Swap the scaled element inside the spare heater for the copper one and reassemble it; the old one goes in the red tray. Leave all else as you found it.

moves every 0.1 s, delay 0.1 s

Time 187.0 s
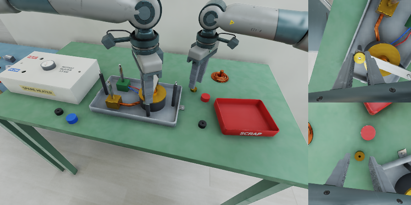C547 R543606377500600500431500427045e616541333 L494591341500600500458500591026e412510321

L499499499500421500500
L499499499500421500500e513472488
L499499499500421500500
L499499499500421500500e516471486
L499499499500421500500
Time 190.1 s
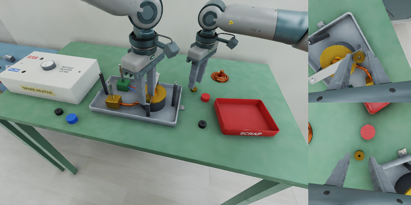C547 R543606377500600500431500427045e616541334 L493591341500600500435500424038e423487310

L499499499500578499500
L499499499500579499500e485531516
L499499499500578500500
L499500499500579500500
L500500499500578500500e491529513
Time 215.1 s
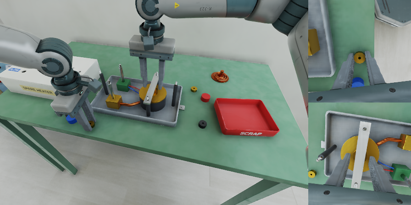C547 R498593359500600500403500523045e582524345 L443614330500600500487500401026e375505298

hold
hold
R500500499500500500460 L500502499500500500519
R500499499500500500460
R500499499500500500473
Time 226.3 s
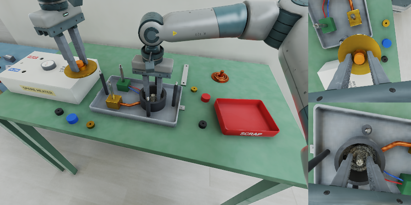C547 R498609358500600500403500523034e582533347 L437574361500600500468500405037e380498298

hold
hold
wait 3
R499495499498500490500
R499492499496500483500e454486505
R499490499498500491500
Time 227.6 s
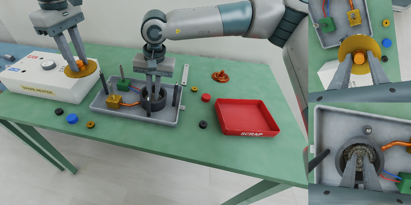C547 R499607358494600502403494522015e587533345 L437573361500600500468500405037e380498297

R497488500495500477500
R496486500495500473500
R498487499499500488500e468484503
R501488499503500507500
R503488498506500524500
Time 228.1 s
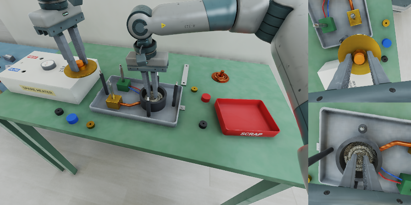C547 R498605358512599497403512522015e574529347 L437573361500600500468500405037e381498297

R504487498507500528500
R502487499503500513500
R500488499499500493500
R498488500495500477500
R497487500495500473500
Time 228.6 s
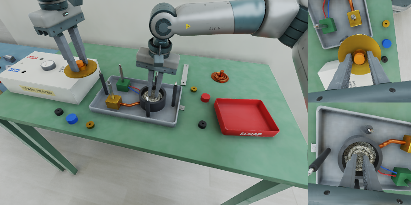C547 R498603358491600501403491522015e587531344 L437573361500600500468500405037e379498297

R498487499498500488500
R501489499503500507500
R503489498506500523500e557507489
R504488498507500527500
R502488498504500512500
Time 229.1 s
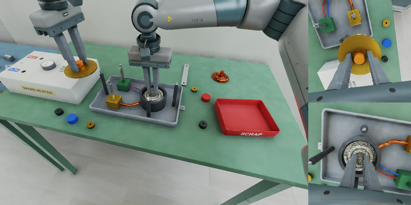C547 R498601358502600499403502522015e581528345 L437574360500600500468500405037e380498297

R500489499499500493500
R498488499495500477500
R497487499494500473500
R498487499498500488500
R501488498502500506500
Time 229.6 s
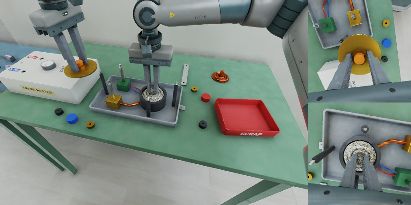C547 R498598358508600498403508522015e577525345 L437573361500600500468500405037e380498297

R502489498503500514500
hold
hold
hold
R500500499
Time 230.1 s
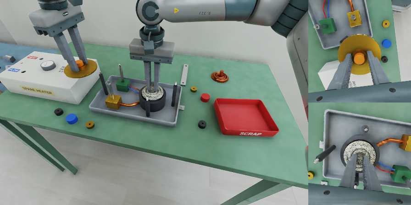C547 R498595358500600500403500522015e581525345 L437573361500600500468500405037e380498298

hold
hold
hold
R502498498
R502498498
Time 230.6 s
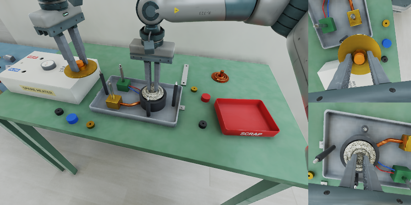C547 R498596358500600500403500523015e582525345 L437573361500600500468500405037e380498298

hold
hold
hold
R500489499
R501477499
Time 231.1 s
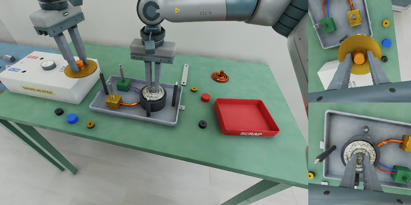C547 R499595358500600500403500522015e582525345 L437573361500600500468500405037e380498298

R505459498e502478493
R511445496e507472489
R523439492e519470484
R537443489e532475481
R554460485e548486478
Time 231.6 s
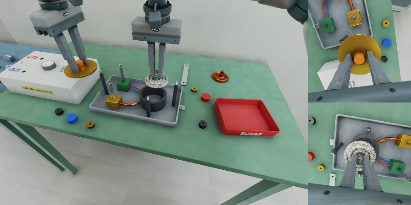C547 R503578357500600500403500522015e585516341 L437573361500600500468500405037e380498298

R566478482e560497475
R574497480e567509473
R576509479e569517470
R576516479e569523467
R575520479e567527463
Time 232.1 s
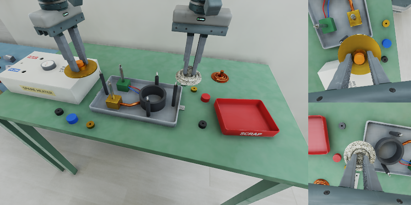C547 R530572350500600500403500522015e609515331 L437573361500600500468500405037e380498298

R575521479e565530459
R574523479e563532454
R573525479e558533451
R571529479e554535448
R565533481e547535449
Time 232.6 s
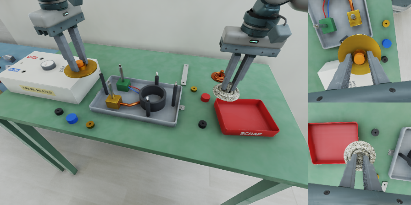C547 R561582342500600500403500522015e636527313 L437573361500600500468500405037e380498298

R557536483e539533452
R541534487
R525528492
R511517496
R503508498
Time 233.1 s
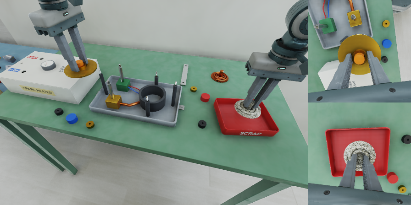C547 R580596337500600500403500523015e652539295 L437573361500600500468500405037e380498298

hold
hold
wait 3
R498498499
R497497499
hold
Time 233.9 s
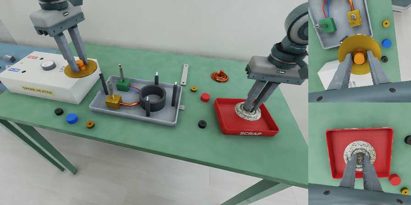C547 R581598337500600500403500523015e652541294 L437573361500600500468500405037e380498298

hold
R498498499
hold
hold
hold
R500492502
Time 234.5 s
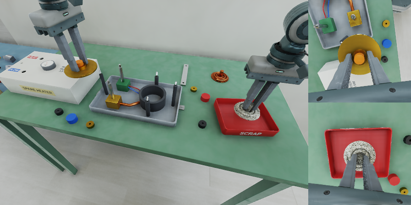C547 R580598337500600500403500522015e652540294 L437573361500600500468500405037e380498298

R500486506
R501488514
R501497520
R501515518
R500530511501500500500
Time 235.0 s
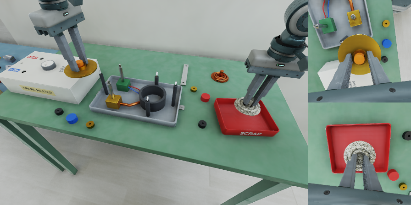C547 R580595341500600499403500522015e651540296 L437573361500600500468500405037e380498298

R500535504
R500532500e501509500
R500524499e501506500
R499516498e500504501
R499509498e500503501
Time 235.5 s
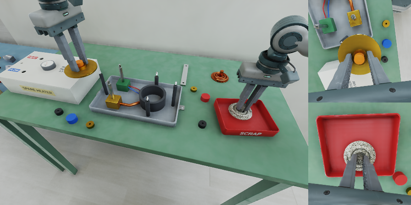C547 R581608344500600500403500522015e651544297 L437573361500600500468500405037e380498298

Re500502501
hold
hold
hold
R500503499500500500519
hold
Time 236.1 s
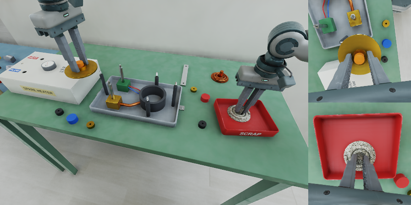C547 R581610344500600500403500522015e651545297 L437574361500600500468500405037e380499298

hold
hold
R499492499
R499482499
R499472502
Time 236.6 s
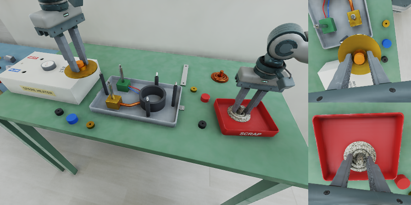C547 R581611344500600500403500522034e651545297 L437574361500600500468500405037e380499298

R499465506
R499466520
R499473539e483486524
R498482559e476487534
R498489573e469487541
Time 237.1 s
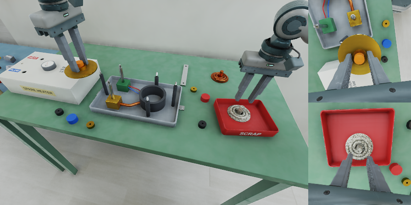C547 R580599350500600500403500522034e649541300 L437574361500600500468500405037e380499298

R498493581e463490546
R498496584e459492547
R498499583e456496547
R498502579e454498545
R499507565
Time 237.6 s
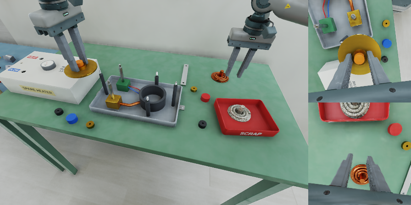C547 R580595382499600499403500522034e634536317 L437573361500600500468500405037e380498298

R499512546
R500514526
hold
hold
hold
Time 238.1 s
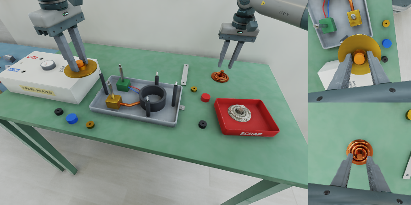C547 R580600401500600499403500522034e623537328 L437573361500600500468500405037e380498298

hold
R499507499
R499514499
R499521498
R499523498
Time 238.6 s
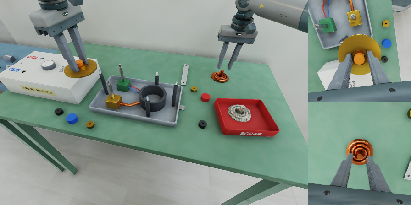C547 R580602401500600500403500522034e623538328 L437573361500600500468500405037e380498298

R499520498
R499515499
R499509499
hold
hold
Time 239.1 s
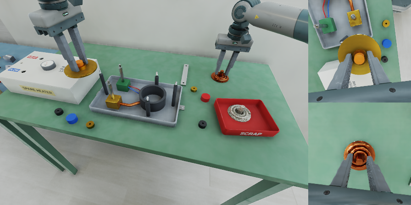C547 R579610401500600500403500522034e624542328 L437573361500600500468500405037e380498298

hold
R500499499500500500466
hold
hold
R499499499
